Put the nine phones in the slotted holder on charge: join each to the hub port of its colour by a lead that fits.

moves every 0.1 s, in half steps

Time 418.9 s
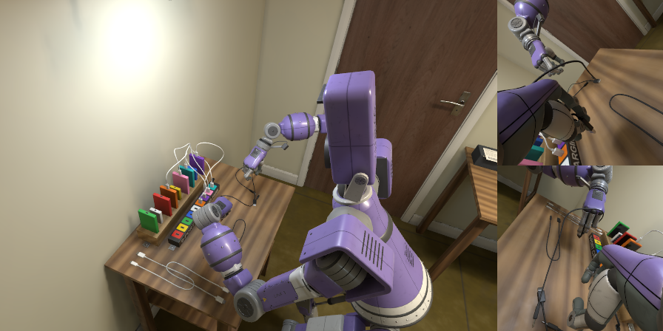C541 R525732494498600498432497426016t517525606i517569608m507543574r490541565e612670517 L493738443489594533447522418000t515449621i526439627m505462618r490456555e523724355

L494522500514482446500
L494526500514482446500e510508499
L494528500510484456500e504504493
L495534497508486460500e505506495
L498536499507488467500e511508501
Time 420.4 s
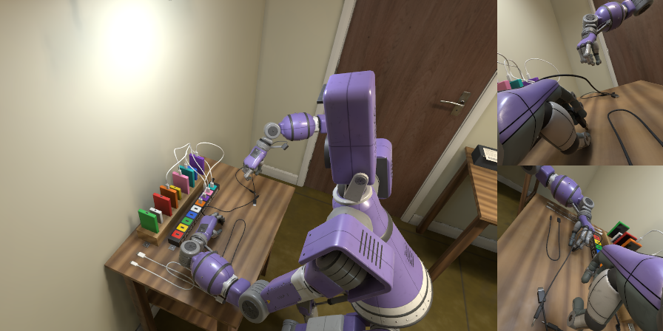C541 R525732493498600498432497426016t517525606i517569608m507543574r490541565e612670517 L493756444540576551496557418029t516471623i524425626m506429625r490460565e527726356

Li498492498m500485501
Lt498515501i498496499m500489500r500500501
Lt498516501i498500499
Lt498517502i499503500m501496500
Lt498518502i499505501m502498501
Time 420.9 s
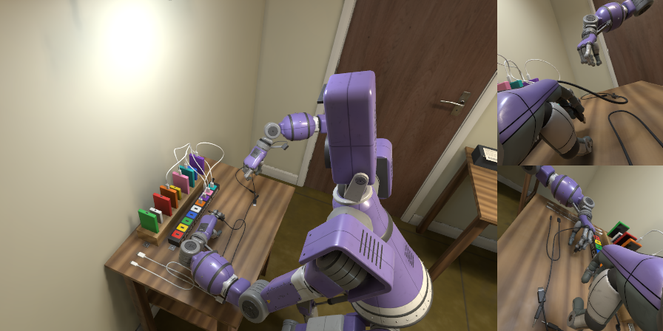C541 R525732493498600498432497426016t517525606i517569608m507543574r490541565e612670517 L493755444540576552496557418043t516476623i524418624m505419625r490460566e527726356

Lt498519502i499506501m502499501
Lt497520502i498506501m502501501
Lt497520501i498506500m502501500
Lt497521501i498506500m502501500
Lt497522500i498506499m502501500
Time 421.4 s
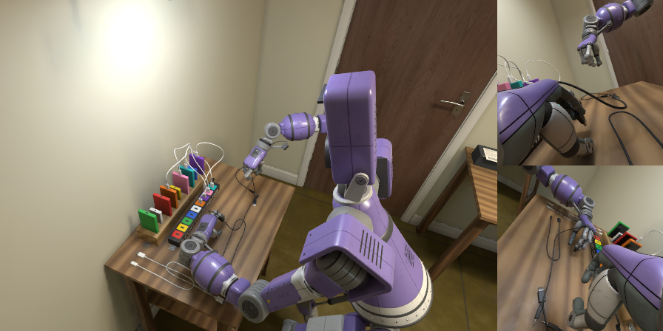C541 R525732493498600498432497426016t517525606i517569608m507543574r490541565e612670517 L493755444540576552496558418040t516477624i524422626m506421625r490460566e527726356

Lt496523500
Lt496524500m501500500
Lt496525500
hold
L500512494t495525500m502500500
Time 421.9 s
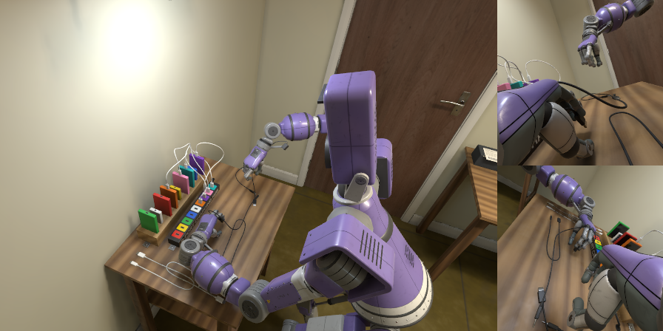C541 R525732493498600498432497426016t517525606i517569608m507543574r490541565e612670517 L493754444540576552496558418041t516480624i524425625m506423625r490460566e527726356

L497500488t495525499
L491488484t495526499i499501500
L488476480
L486468481t496517499i499500501
L487456485t497506499
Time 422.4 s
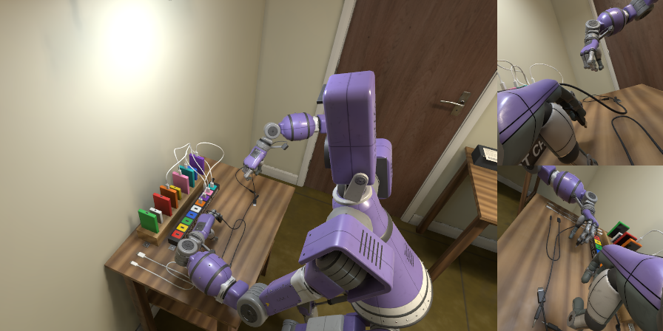C541 R525732493498600497432497426016t517525606i517569608m507543574r490541565e612670517 L490749440539576551496557418065t511505624i524425626m506423625r490460566e525726353

L490446488t502486501i498499500
L493446490t503480501
L493452491t503482501
L496470495t502490500
hold
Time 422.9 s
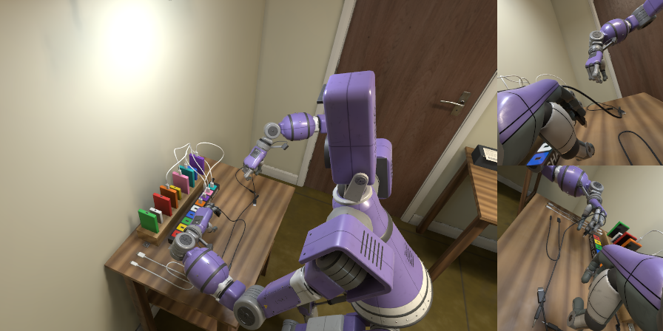C541 R525732493498600498432497426016t517525606i517569608m507543574r490541565e612670517 L489738438539576551496557418045t514483625i524424625m506423625r490460566e523724350

L500500500i498499500
Lm501501500
hold
hold
L500504494493498504500t500498500i499501500m501503500
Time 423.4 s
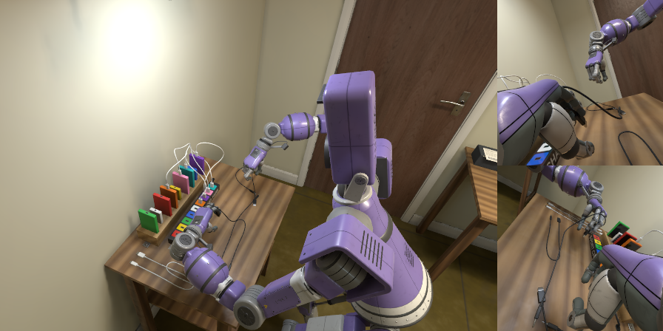C541 R525732493498600498432497426016t517525606i517569608m507543574r490541565e612670517 L489738438539577551496557418044t515482625i524424625m506423625r490460566e523724350

L502506485488496508500t501493499i500503500m500504499r500500499
L502508479483494513500t501483497i499508499m500508498r500500497
L502510477481492514500t500501500i500501500m500501500r500501500
L502510477479492514500i500498500m501499501r500500501
L502510477479492514500t499509501i500495500m501497501
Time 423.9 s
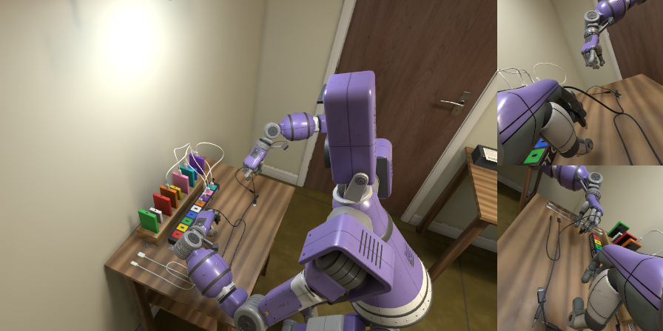C541 R525732493498600497432497426016t517525606i517569608m507543574r490541565e612670517 L489741433527588539496542409038t515479624i524427625m506426625r490460566e523724343

L504510478479492514500i499497500
L502510479479492512500t500501500
L502510477479492512500m501500500
L502510477479494514500m501501500
L502510477479494514500
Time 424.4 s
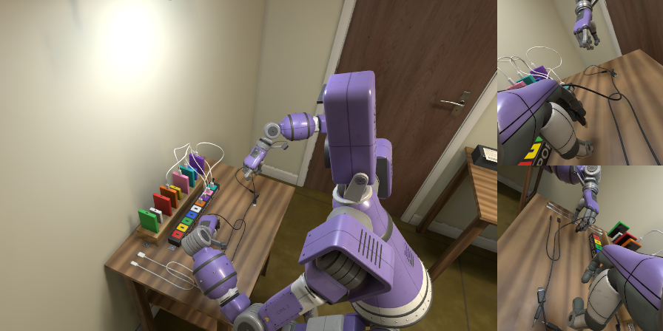C541 R525732493498600497432497426016t517525606i517569608m507543574r490541565e612670517 L489744426514596523498524403041t515481624i524425625m506424626r490460566e523723337

L502510479479492514500
L502510479481492514500
L504512478479492512500m502502499
L503512481480494512500
L501508483484494511500i498500500
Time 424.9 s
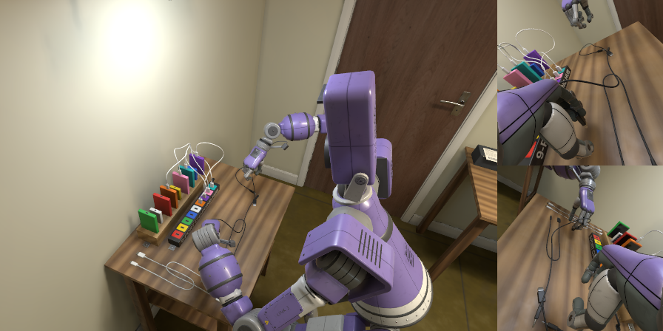C541 R525732493498600497432497426016t517525606i517569608m507543574r490541565e612670517 L489747420502600507503506400041t515481624i524425625m507425625r490460566e523721333

L501506489490496507500i498500501m501502500
L501502496
hold
Li498500500
Li500499500m500500499
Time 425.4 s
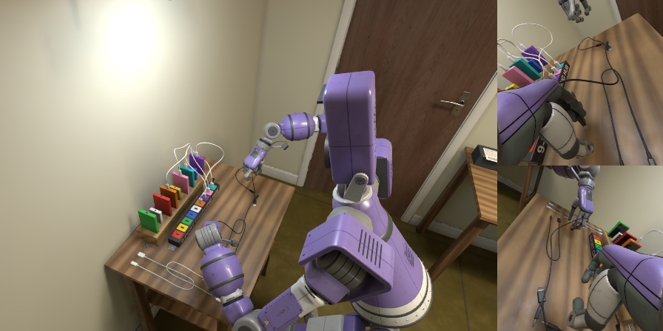C541 R525732493498600498432497426016t517525606i517569608m507543574r490541565e612670517 L489747419500600503504503400040t515481624i524426626m506426625r490460566e523721332

Lt515495501i500494500m500496501r500500501
Lt541473493i501474497m500482504r500501516
Lt551452477i503445483m500449496r497475548
Lt536437461i503444476m499435481r493423547
Lt501438455i502463478m499444473r493402516
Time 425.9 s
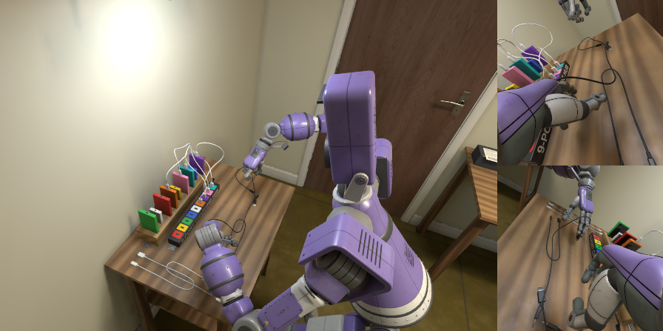C541 R525732493498600498432497426016t517525606i517569608m507543574r490541565e612670517 L489747419500600503504503400044t573426596i528368608m505365617r485412622e523721332

Li499483485r496426487
Lt488482486i499492492
Lt494495497r500490491
Lt497498500r500493493
Lt497499501i500499498
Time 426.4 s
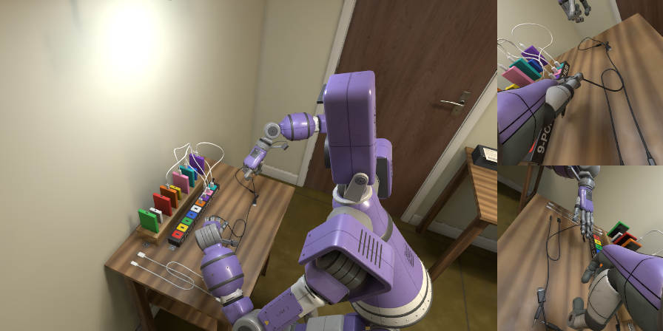C541 R525732493498600498432497426016t517525606i517569608m507543574r490541565e612670517 L489747419500600503504503400030t557397574i527356597m505346602r483358600e523721332

hold
hold
Lt499499499i500499498
hold
Lt501500499
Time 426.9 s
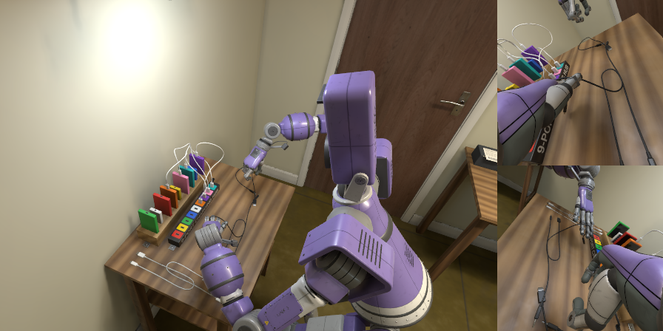C541 R525732493498600498432497426016t517525606i517569608m507543574r490541565e612670517 L489747419500600503504503400028t555396574i527359600m505346602r483355598e523721332

hold
L500494500492500500500
L499488502481500499500t499500500
L500480506473500499500t499500500
L500478508466500499500
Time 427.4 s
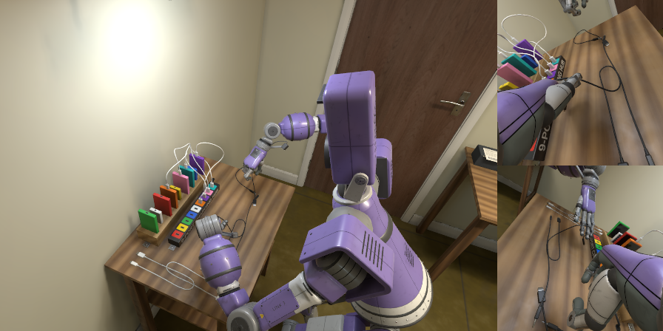C541 R525732493498600498432497426016t517525606i517569608m507543574r490541565e612670517 L489745419501600492504492400028t555396574i527359600m505346602r483355598e519719337

L500476508464500498500
L500476508464500498500
L500478506465500500500
L500480506465500500500
L500484506465500500500e470458554
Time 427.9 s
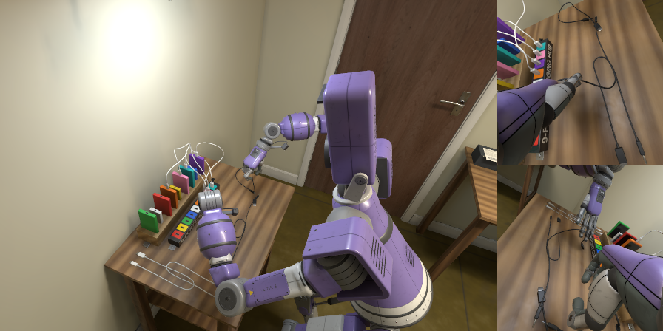C541 R525732493498600498432497426016t517525606i517569608m507543574r490541565e612670517 L489739420502591459504459409028t555396574i527359600m505346602r483355598e509711351

L500486506466500499500e467452547
L500490506466500499500e468450542
L501494504468500498500e474454541
L501494504470500498500e480454541
L499494504470500498500e485456542
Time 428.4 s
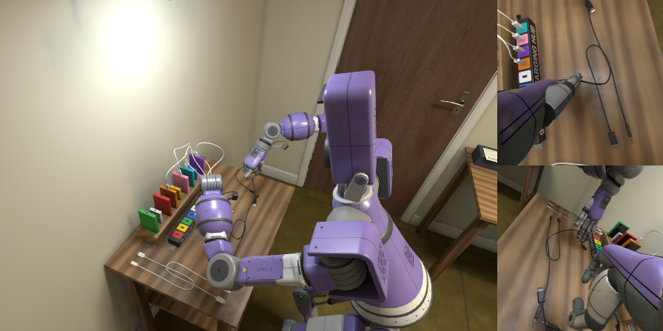C541 R525732493498600498432497426016t517525606i517569608m507543574r490541565e612670517 L489736420503575434503434425028t555396574i527359600m505346602r483355598e502699362

L500496506471500500500e488458545
L500496506471500500500e492460546
L499496504473500499500e495460543
L501496504475500499500e499464540
L501498502485500498500
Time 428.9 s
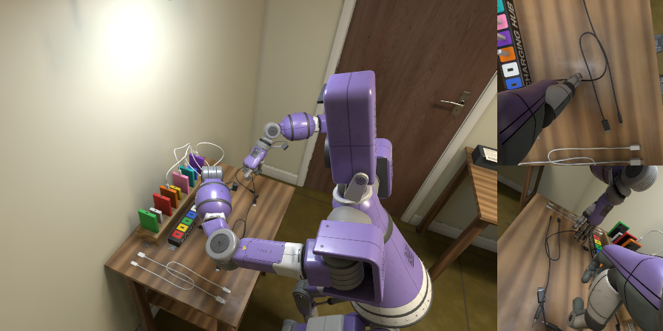C541 R525732493498600498432497426016t517525606i517569608m507543574r490541565e612670517 L489734420504557418502418443028t555396574i527359600m505346602r483355598e500689374

L501498502494500500500
hold
L500500500
hold
L500500500
L500484500e493484498
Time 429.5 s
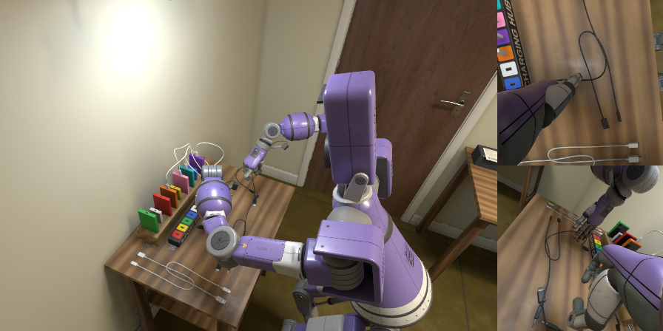C541 R525732493498600498432497426016t517525606i517569608m507543574r490541565e612670517 L489734420504556417502417444029t555396574i527359600m505346602r483355598e501688375

L500464500e486464496
L500446500e482448495
L499436498502500499500e481442493
L499434496508500500500e479438479
L499442490519500501500e477446456
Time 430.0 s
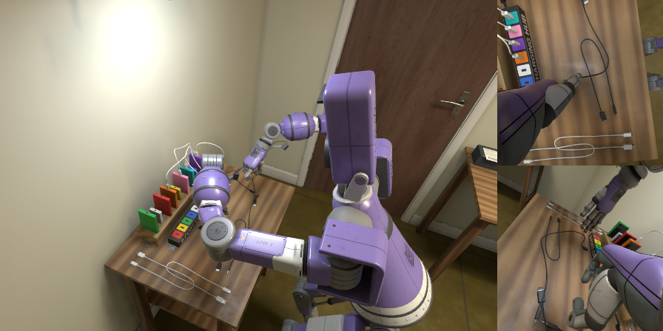C541 R525732494498600497432497426016t517525606i517569608m507543574r490541565e612670517 L489720420503559420503420441029t555396574i527359600m505346602r483355598e496675373

L500466479534500501500e475466420
L500490471548500501500e479496389
L500506465556500501500e488518370
L502512464560498500500e503534362
L502514464560498500500e519548362
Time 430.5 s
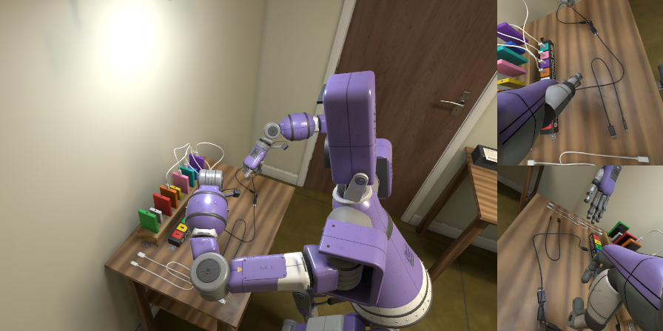C541 R525732493498600497432497426016t517525606i517569608m507543574r490541565e612670517 L490720414502588453503453412029t555396574i527359600m505346602r483355598e493675346

L502514462561500502500
L500514463559500502500
L500516465554500501500
L501514473544500500500
L500510479534500501500
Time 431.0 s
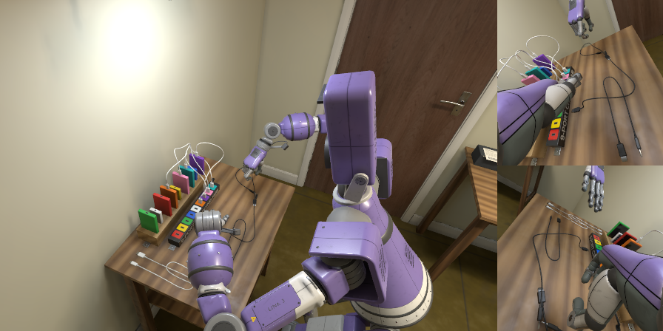C541 R525732493498600497432497426016t517525606i517569608m507543574r490541565e612670517 L490723407500600498504498400029t555396574i527359600m505346602r483355598e504684314

L499506488521500500500
hold
L500500500
hold
Li500500499
Lt507505503i500503503m500502501
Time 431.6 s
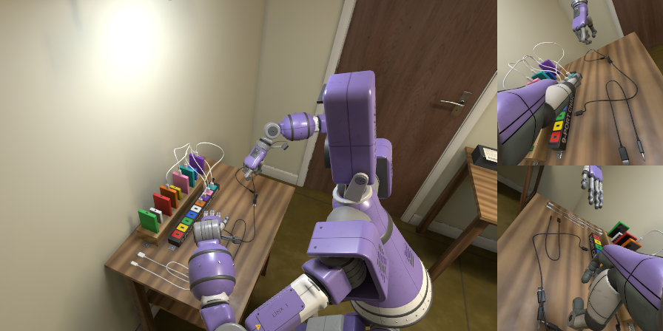C541 R525732493498600498432497426016t517525606i517569608m507543574r490541565e612670517 L490724406500600504504504400028t555396574i527359600m505346602r483355598e507684309

Lt522527517i499513512m500509509r500517514
Lt518557536i498520516m501526518r503563522
Lt488582545i498526517m501539520r506596493
Lt442590533i498521511m501536513r507582458
Lt447560516m501521505r503540451
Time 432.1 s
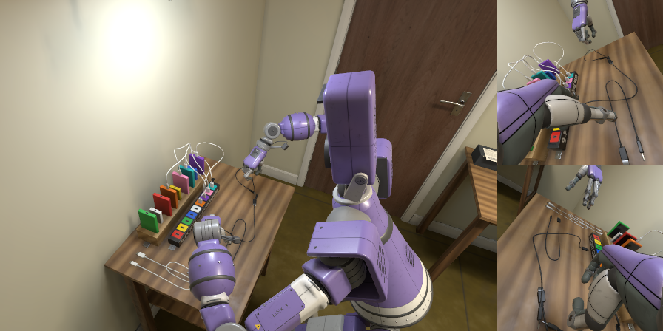C541 R525732493498600498432497426016t517525606i517569608m507543574r490541565e612670517 L490724406500600504504504400076t554479623i524391623m506386624r489452597e507684309

Lt463533500
Lt487513497r501501492
Rt500501500i500498500 Lt493500499i501500500m500502500r500500495
R489502491501498502500t500502499i501497499 L504502505498506509500t497491501i501506500m500508500
R473504477501494502500t500501500i500499500 L507504510497514519500t498487501i500510500m500512500
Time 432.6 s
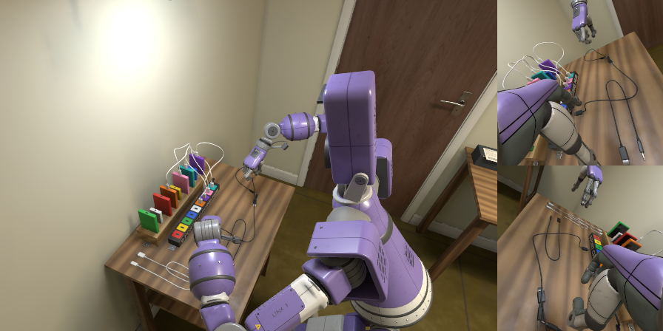C541 R524732493497600498433496426014t517526606i517567607m507543574r490541565e611670517 L490724407498600503502504400095t515508624i524400626m506396625r490460567e507684310

R453508459501488502500t500503499i500497499e448508500 L510504514494522531500t500489500i500509499m500512500
R437510445503484503500t500500501i500501501 L508504514494524537500t500493500i500509499m500512500
R426512436504480505500 L511506516493528541500i500511500m500512500
R417514428504478505500 L513510517492532546500t500498498i500513500m500512500
R414514424502478506500 L516510518491536548500t500492499i500512500m500512500
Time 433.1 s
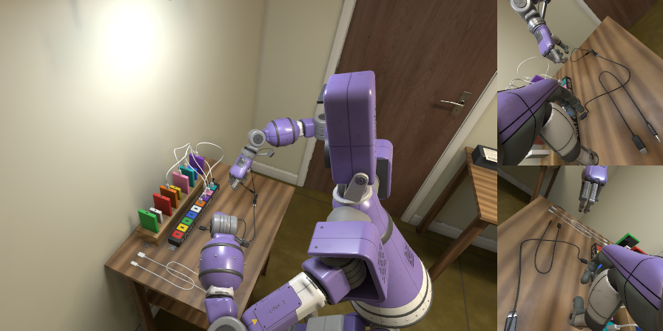C541 R508735479495600499445496417014t517527607i518567608m507543574r490541565e592675515 L491725410466594502480494402063t515496624i524418625m506416625r490460566e505686313

R415514426504480505500e400518468 L516510518493534550500t500489500i500512500m500512500
R415514426504478505500e399516460 L516510518493534550500t500488500i500512500m500512500
R412514425504478507500e399516451 L516512518491536550500t500489500i500510500m500512500
R414520424502478508500e405520444 L514512519491536550500t500490500i500505500m500505500
R417524428502480506500 L511512518491536550500t500490500i500503500m500504500
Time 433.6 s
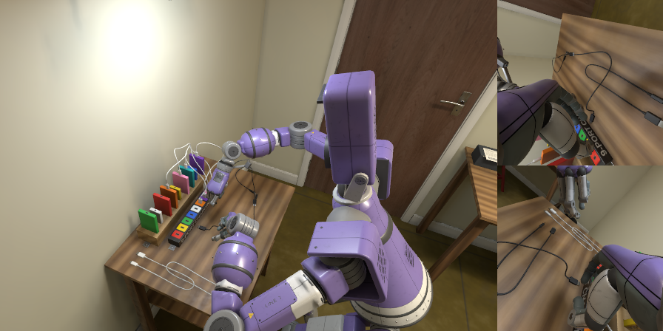C541 R486739460490600500461496408014t517527607i518567608m507543574r490541565e567680504 L493727416431571512458473413030t515479624i524434625m506434625r490460566e505689318

R425538434502482506500 L511512518492536552500t500499500i500502500
R437550445503488503500 L510512514491534550500t501488497i499508498m500509497r500500498
R453550459503492503500 L511512516491534548500t500497500i500501500m500501500r500500501
R467542470 L511512516491536550500t500492499i500503499m500503499r500499500
R482526486501498502500 L509514516491536550500t501482494i499507497m499507497r500499498
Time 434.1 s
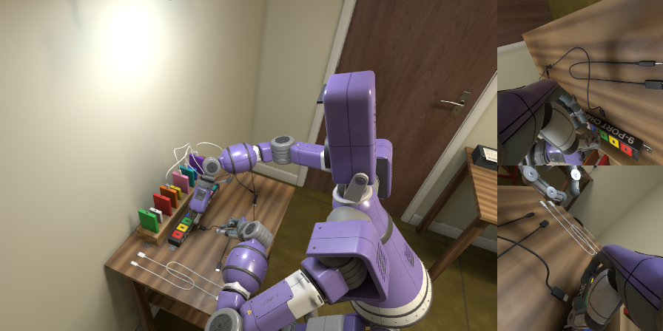C541 R471749447488599500472496404014t517527607i518567608m507543574r490541565e550687487 L495729421413537532451446431016t516470624i523439625m506438625r490460566e506694320

L508514514491536550500t499501501i500497501m500498501r500500501
L506512515493534550500r500501501e503504497
L504512515493534550500i501493502e503502495
L502512516491534550500
R500500500 L502514516492536552500m500499500
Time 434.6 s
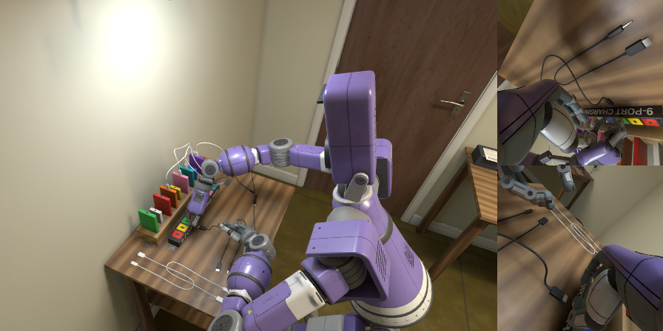C541 R470751446487599500472496404014t517527607i518567608m507543574r490541565e549687486 L497731426418502558463422450019t515470625i524436625m506436626r490460566e507696319

L504512513491536550500
L504512515491536550500
L502510514492532546500
L500510515492528540500
L499506511493524535500
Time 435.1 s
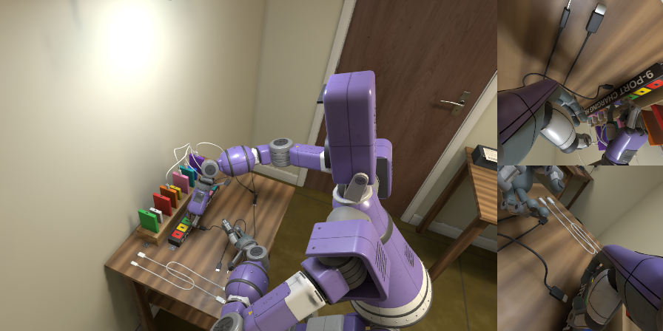C541 R470751446487599500472496404014t517527607i518567608m507543574r490541565e550687486 L499733430443478579486408464020t515471625i524436625m506436625r490460566e508696318

L501504510494522531500
L500504506497514519500
hold
hold
hold
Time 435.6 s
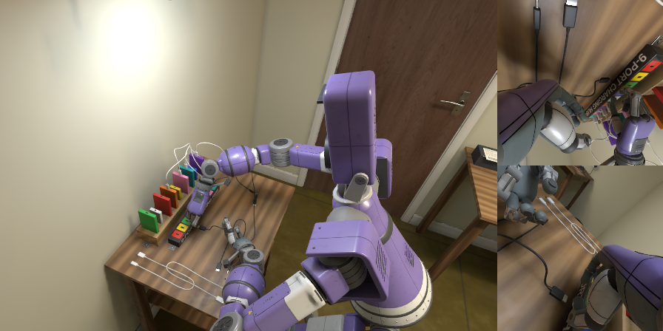C541 R470751446487599500472496404014t517527607i518567608m507543574r490541565e550687486 L499733432456472585497406467020t515471625i524436625m506436625r490460566e508696318

R504516499
R510530497
R513540494
R511540495
R508536498e503512495
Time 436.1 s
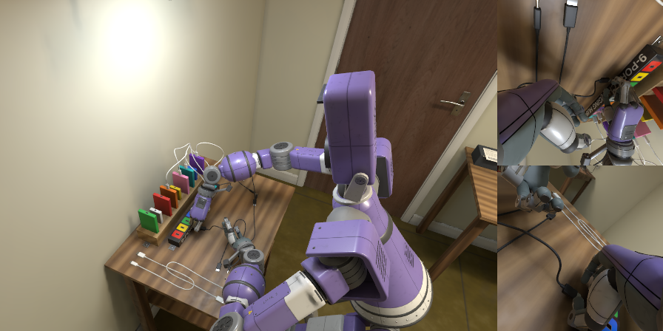C541 R473759445488599500472496404014t517527607i518567608m507543574r490541565e551691485 L499733432455472585497406467020t515471625i524436625m506436625r490460566e508696318

R504526499
R502518499
R501516498
R500516500r500500501 L500500500
hold
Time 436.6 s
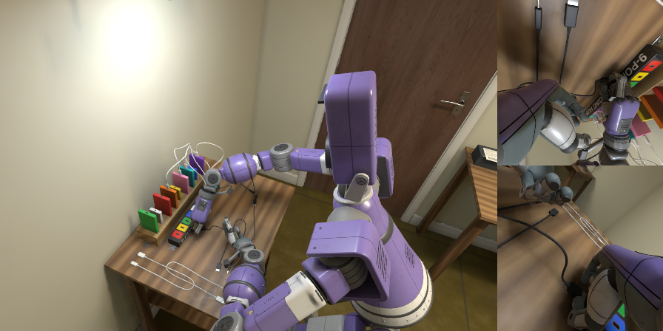C541 R473761445486599499472495404014t517527607i518567608m507543574r490540565e551693484 L499733432455472585497406467020t515471625i524436625m506436625r490460566e508696318

Rr500500502
hold
R501512502503500495500
R501508502504500493500
R501502502
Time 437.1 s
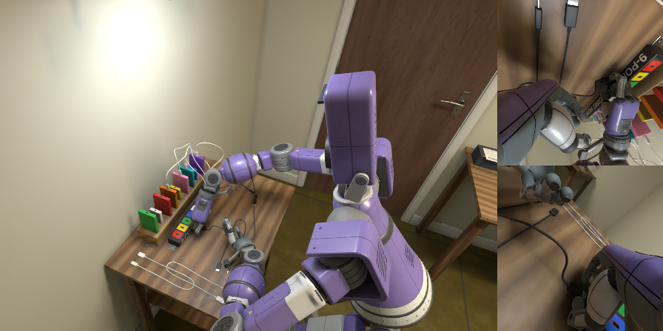C541 R473761445486599500472496404014t517527607i518567608m507543574r490540566e551693484 L499733432455472585497406467020t515471625i524436625m506436625r490460566e508696318

R502502508504500493500
R504502513
R505504517
R503508520
R502512514
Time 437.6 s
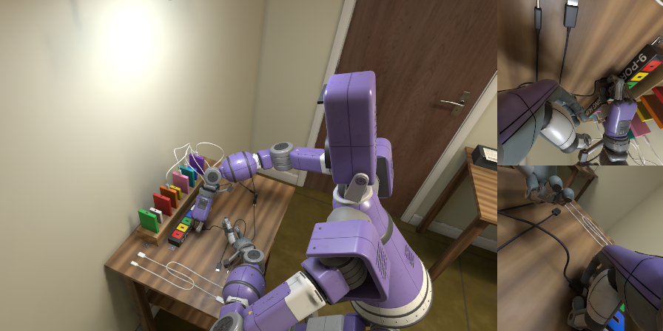C541 R474761447488599501473498404014t517527607i518567608m507543574r490541568e551692485 L499733432455472585497406467020t515471625i524436625m506436625r490460566e508696318

R501516510
Rr500500498
hold
Rr500499498
hold
Rr500499498
R503508510500504494500r501499497
R503502510
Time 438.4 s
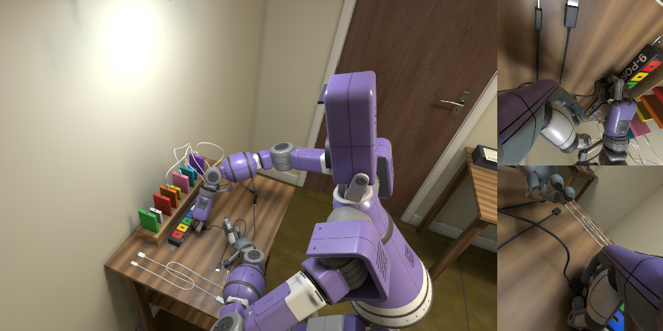C541 R474761447487599501473497404014t517527607i518567608m507543574r490541567e552692485 L499733432455472585497406467020t515471625i524436625m506436625r490460566e508696318

R502500516498504494500r501498497
R503502520499502496500
R505506519
R506508515
R505514511r500500501
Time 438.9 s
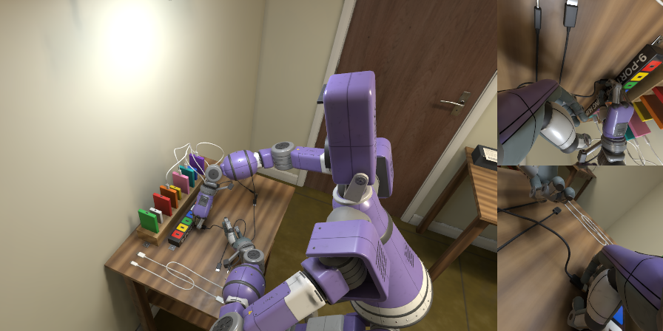C541 R474760451489599500472497404014t517526607i518567608m507543574r490539564e552692486 L499733432455472585497406467020t515471625i524436625m506436625r490460566e508696318

R502518508
hold
hold
Rr500501501
hold
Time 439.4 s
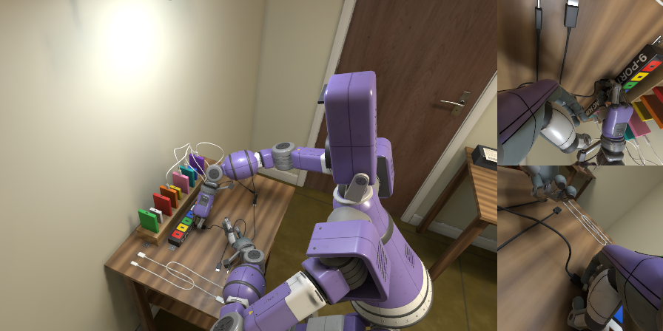C541 R474760451487599500472496404014t517526607i518567608m507543574r490539565e553693486 L499733432455472585497406467020t515471625i524436625m506436625r490460566e508696318

R504516505i499499500
R504512505
R503508503
R501506504
Rr499500500
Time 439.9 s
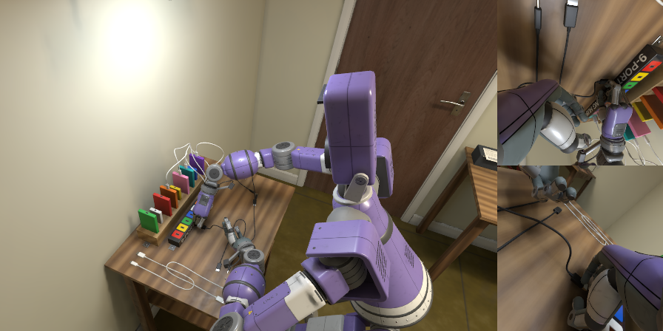C541 R475760451488599500472496404014t517526607i517567608m507543574r490540566e553692487 L499733432455472585497406467020t515471625i524436625m506436625r490460566e508696318

hold
R501504502
R502494501
R500480500
R491464490r501500500e490474503
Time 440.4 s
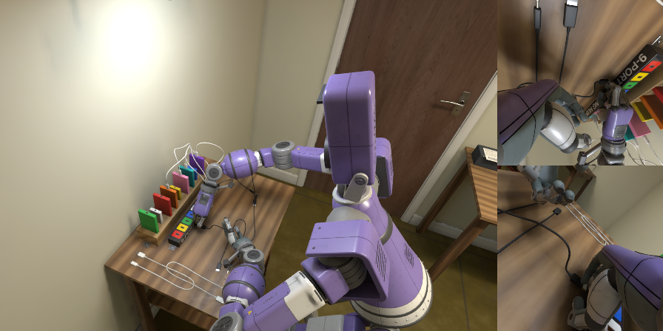C541 R475759452489599500472497404014t517527607i517567608m507543574r489540566e553691487 L499733432455472585497406467020t515471625i524436625m506436625r490460566e508696318

R481460478
R478464473
R481478476502500499500
R488486487
hold
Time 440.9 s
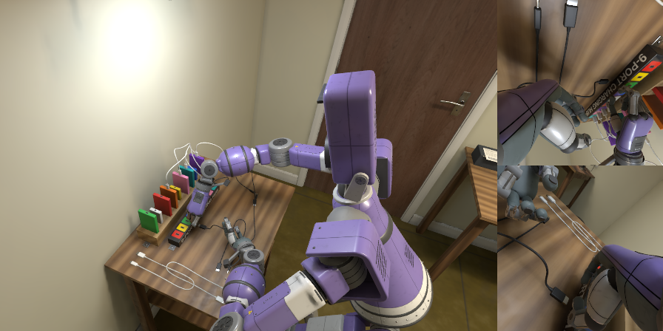C541 R470751447489599501472498404014t517527607i517567608m507543574r490540566e549687485 L499733432455472585497406467020t515471625i524436625m506436625r490460566e508696318

hold
hold
R506514500498502501500
R514528498499504502500
R518540499499506502500
R516538500499506502500
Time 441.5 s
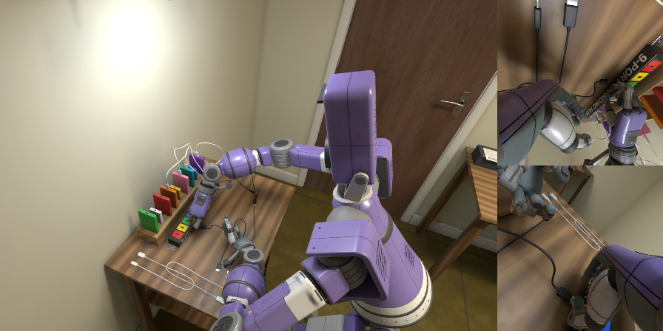C541 R472756446488599501469497405014t517527607i517567608m507543574r490540566e551689486 L499733432455472585497406467020t515471625i524436625m506436625r490460566e508696318

R513532501
R506524500
R502520499
R499516498
R499514502
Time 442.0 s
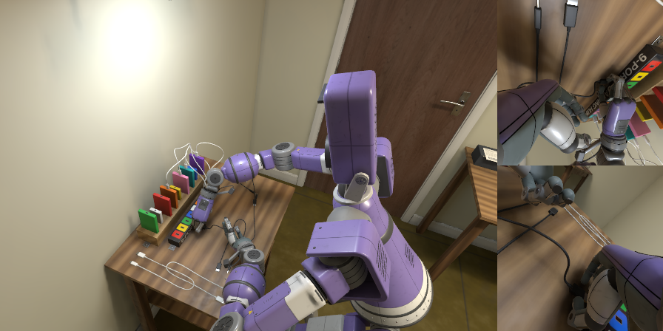C541 R474761446487599500468496405014t517527607i517567608m507543574r490540566e553693486 L499733432455472585497406467020t515471625i524436625m506436625r490460566e508695318

hold
hold
hold
Rt500503500i500497500
R498504501t500505500i501495500
R498508501i501495500
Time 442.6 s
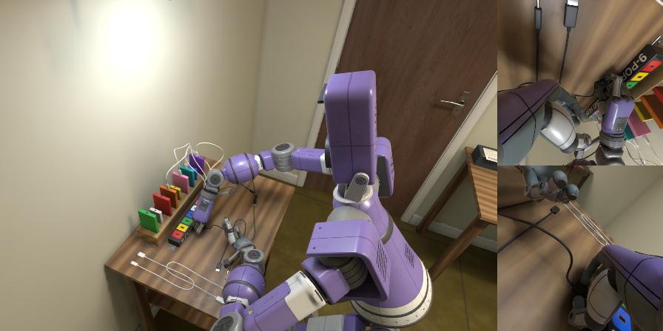C541 R474762446487599500469496405010t517529606i518564608m507543574r490540566e553693486 L499733432455472585497406467020t515471625i524436625m506436625r490460566e508696318

R499510502i501495500
R499510502t500502500i500495500
R499512502i500495500
Rt500500499i500499499
Rt501505497i501495497m500500498r500500498
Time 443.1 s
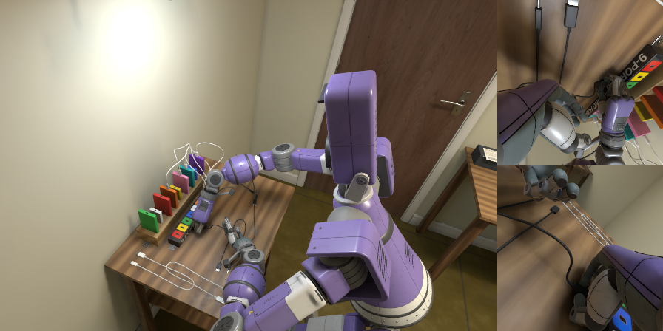C541 R474763446487599500468496405005t517531605i518559607m507543574r490540566e553694485 L499733432455472585497406467020t515471625i524436625m506436625r490460566e508696318

Rt502510496i502491495m500500497r500500497
Rt501510496i502490495m500500497
R499512502t501511496i502488495m500500497r500500497
Rm500500497r500500497
Rm500500497
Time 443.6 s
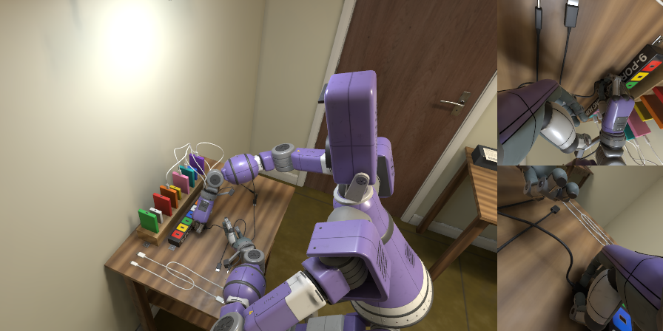C541 R474763446487599500469496405004t518533606i518560607m507543569r490541562e553694485 L499733432455472585497406467020t515471625i524436625m506436625r490460566e508696318

Rt501511495m500500497r500500497
hold
Rm500500497r500501497
hold
R502512501t501512494i502487493m500500497r500501497
R515510496497500490500t501513493i503486492m500501498
